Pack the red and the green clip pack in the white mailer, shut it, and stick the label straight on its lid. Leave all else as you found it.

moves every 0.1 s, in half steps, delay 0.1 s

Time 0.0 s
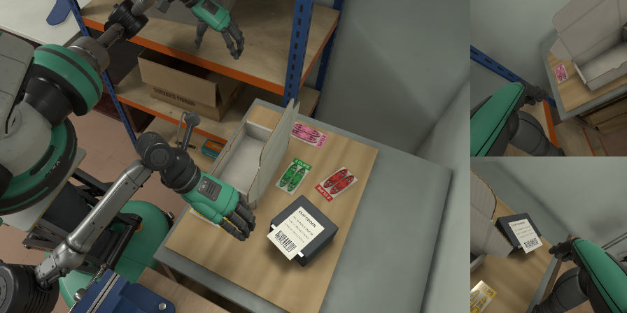C557 R490674320500600500593500462096t515488623i521606624m504606625r487607622l472604602e406657279 L485667439500600500408500538096t515512623i521394624m504394625r487393622l472396602e416677488

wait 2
L501500497
L500502493498502501500
L501506490497504502500
L501508486497506502500e507508496
L502510480495506503500e510510494
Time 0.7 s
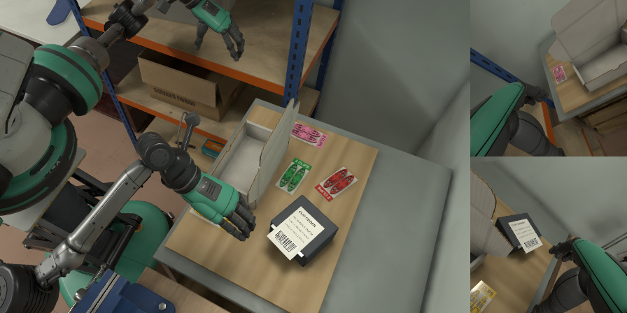C557 R490674320499600500593500462096t515488623i521606624m504606625r487607622l472604602e406657279 L486668437499600499408500540096t515512623i521394624m504394625r487393622l472396602e416677488

L504510476495508503500e510506494
L504512472493510504500e513508494
L502514468493510504500e513510494
R500500500 L503514463493512504500e517508490
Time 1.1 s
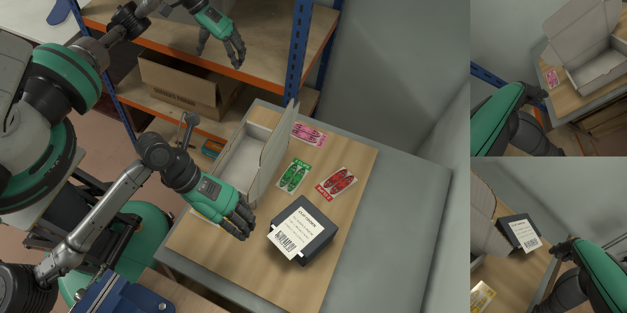C557 R490675320499600500593501462096t515488623i521606624m504606625r487607622l472604602e407658279 L486672430495600494412499547096t515512623i521394624m504394625r487393622l472396602e419679486

L503508458491514505500e517504490
L497510457491514505500e519504489
L498512454493514504500e522506486
L500510451493514504500e522502486
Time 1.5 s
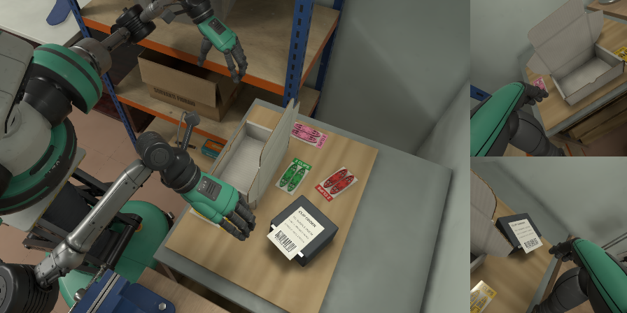C557 R490674320499600500593500462096t515488623i521606624m504606625r487607622l472604602e406657279 L486673422491599490416498554096t515512623i521394624m504394625r487393622l472396602e423679484

L498510450494514506500e522500486
L496508451496514505500e522498486
L494504452495514503500e520496488
L494504455496514505500e520494488
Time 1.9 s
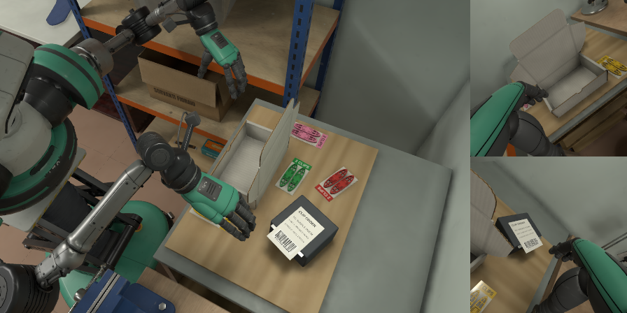C557 R490674320499600500593500462096t515488623i521606624m504606625r487607622l472604602e406657279 L485676410486598488423497564096t515512623i521394624m504394625r487393622l472396602e428679481

L493504458498514504500e517492490
L492504460499512503500e514488492
L493504465499510503500e512488493
L493502469499508503500e510488494
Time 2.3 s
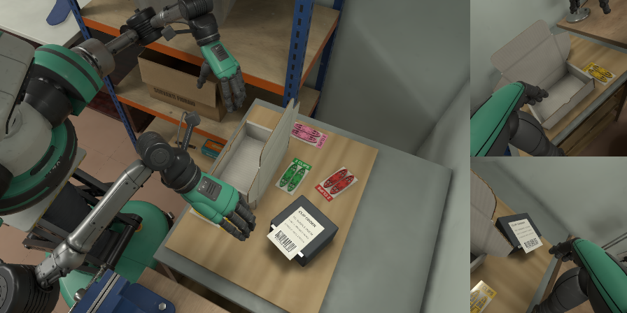C557 R490674320499600500593500462096t515488623i521606624m504606625r487607622l472604602e406657279 L484677403482598489429496571096t515512623i521394624m504394625r487393622l472396602e432676479

L494500475499508503500e509488495
L495500480499506503500e505490497
L495502484500504500500e503492498
L494500487500504500500e503494498
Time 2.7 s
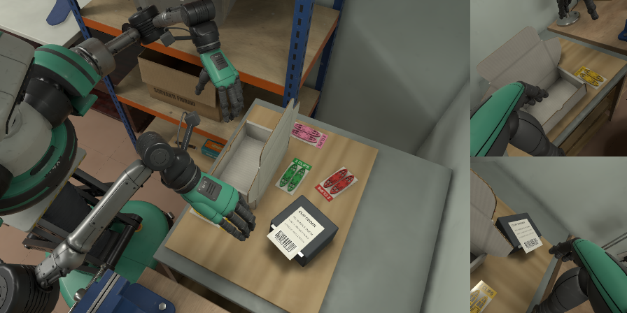C557 R490674320499600500593500462096t515488623i521606624m504606625r487607622l472604602e406657279 L483677398480597489433494574096t515512623i521394624m504394625r487393622l472396602e433674477

L497500490e503496498
Le500496500
hold
hold
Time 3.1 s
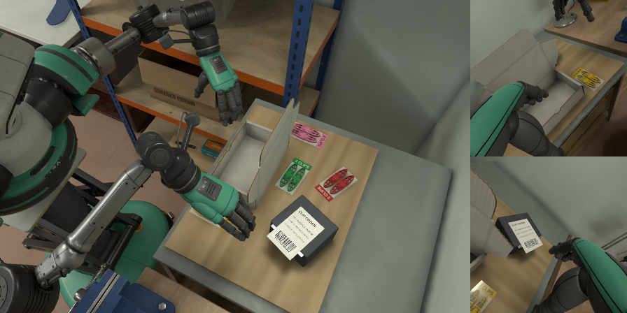C557 R490674320499600500593500462096t515488623i521606624m504606625r487607622l472604602e406657279 L482677396480597490434494575096t515512623i521394624m504394625r487393622l472396602e434673477

hold
hold
R499496498 L500498500
R497484499e493476500 L498486501e504498495
R497466502499500498500e485450502 L496466500e505490490
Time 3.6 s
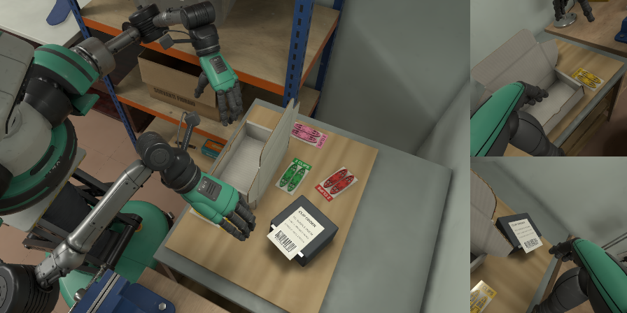C557 R490673320499600500593501462096t515488623i521606624m504606625r487607622l472604602e406655279 L482677396480597490434494575096t515512623i521394624m504394625r487393622l472396602e434673477

R497448502e481432507 L496452500e506478487
R496444500e482432509 L497448502e507476484
R496458500e485444509 L498458501e503476486
R502460499e486446508 L502460499e500472488
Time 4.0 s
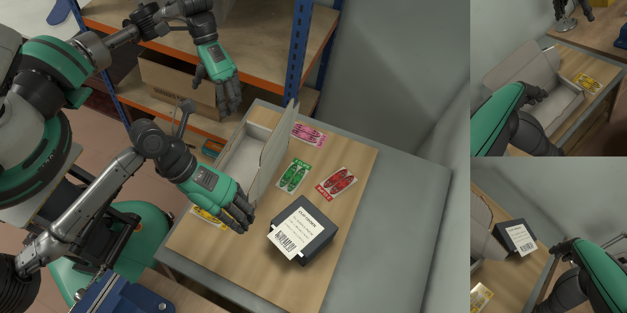C557 R489662320500600499593499462096t515488623i521606624m504606625r487607622l472604602e402641281 L481666396480597489434495575096t515512623i521394624m504394625r487393622l472396602e436668474

R504460500e487444510 L502458499e500468488
R503460501e487444510 L501460497e502470487
R500470500e488452507 L502468499e500476488
R502486499501500502500e490464503 L502484499e498484492
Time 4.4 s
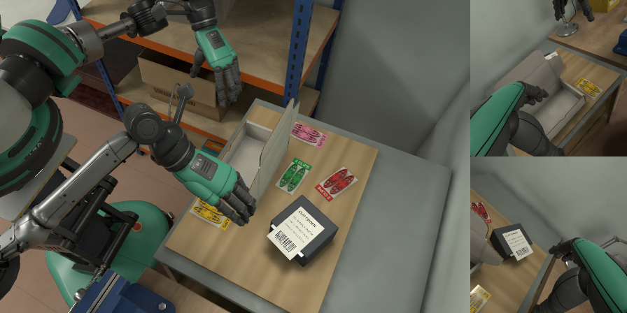C557 R490654320500600499593500462096t515488623i521606624m504606625r487607622l472604602e399630283 L482658396480597489434495575096t515512623i521394624m504394625r487393622l472396602e436662471

R503498498e496482500 L502498499e499496494
R502504499 Le501502497
hold
hold
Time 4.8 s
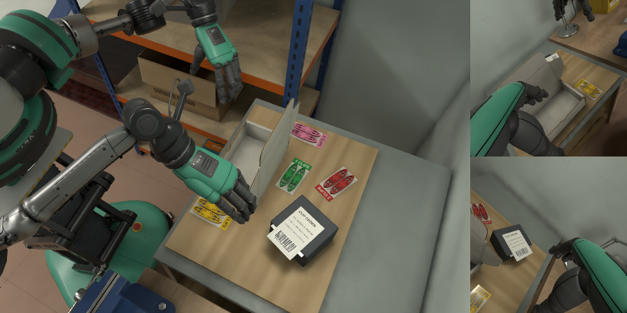C557 R490654320499600500593501462096t515488623i521606624m504606625r487607622l472604602e399628283 L482657396480597490434494575096t515512623i521394624m504394625r487393622l472396602e435662470

hold
Lt500501500i500498500
Lt500507497i500492496m500495498r500498499
Lt498514492i500486492m500487492r500491495l500495497
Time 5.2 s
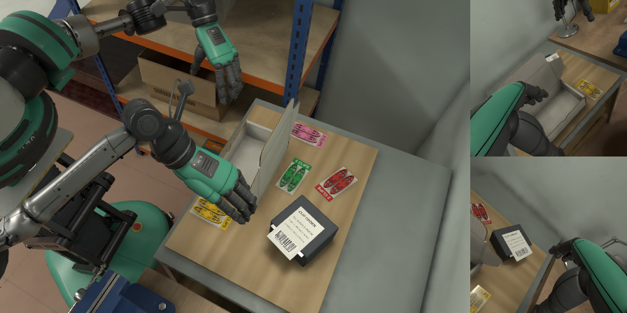C557 R490653320499600500593501462096t515488623i521606624m504606625r487607622l472604602e399627283 L482657396480597490434495575096t515513623i521394624m504394625r487393622l472396602e435661470

Lt500520488i500481487m500484489r500488492l499491494
Lt500517487i500481485m500485488r500480486l498484486
Lt501511490i500489490r500485489l498484485
Li500494494m500492494r500491492
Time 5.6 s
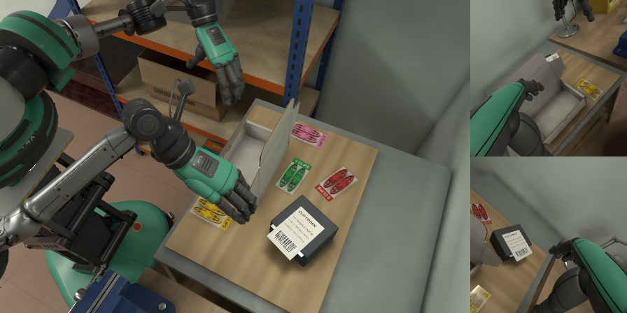C557 R490653320499600500593501462096t515488623i521606624m504606625r487607622l472604602e399627283 L482657396480597490434494575096t515534610i521374611m504376613r487376610l471384594e435661470

Lr500496496l499494493
Ll499497496
Lm500499499 B502501498
B507503494
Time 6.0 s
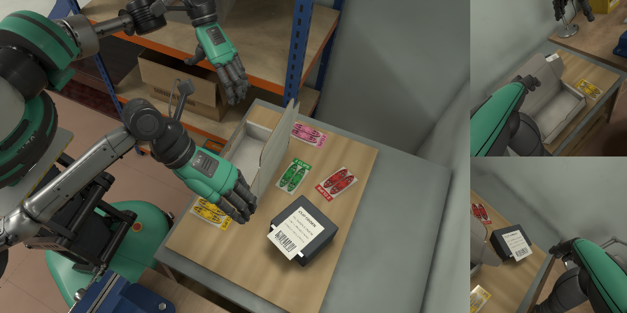C557 R490653320499600500593501462096t515488623i521606624m504606625r487607622l472604602e399627283 L482657396480597490434495575096t515536606i521371607m504370609r487369605l470376585e436661470

B514506487
B521509480
L508504498501500502500 B527512474
B531514470
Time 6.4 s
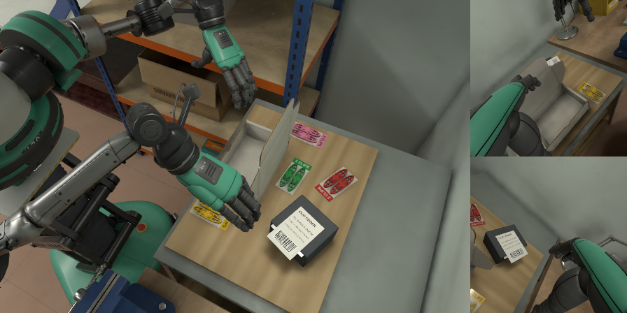C557 R494653314500600500591500458096t515488623i521606624m504606625r487607622l472604602e403627281 L490656390480597490438495578096t515536606i521370607m504370608r487369604l470376585e450661465

B535515468
B537516466
B536516465
B534515467
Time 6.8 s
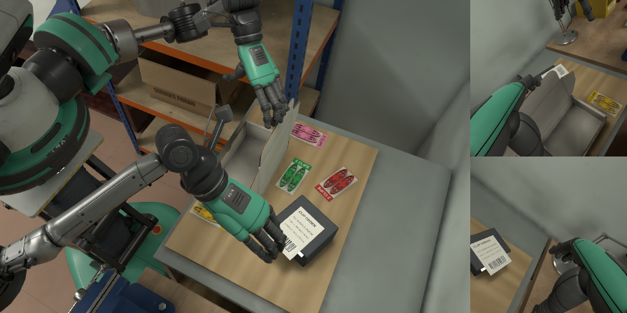C557 R505653300499600500586501449096t515488623i521606624m504606625r487607622l472604602e410627276 L508657376478597493446494584096t515536606i521370607m504370608r487369604l470376585e476661455

B532514470
B528512474
B521509479
B514506486
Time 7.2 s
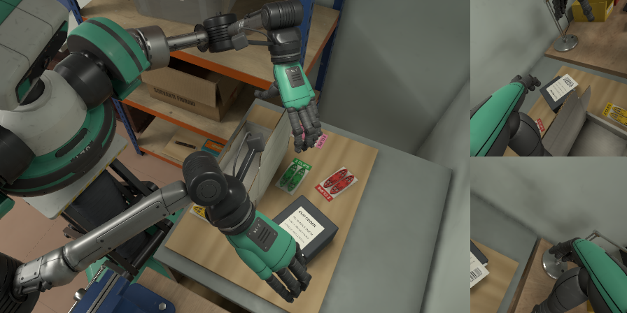C557 R513654287499600500581501442096t515488623i521606624m504606625r487607622l472604602e415627272 L522657363478597495453494588096t515536606i521370607m504370608r487369604l470376585e495661445

B508504493
hold
hold
hold
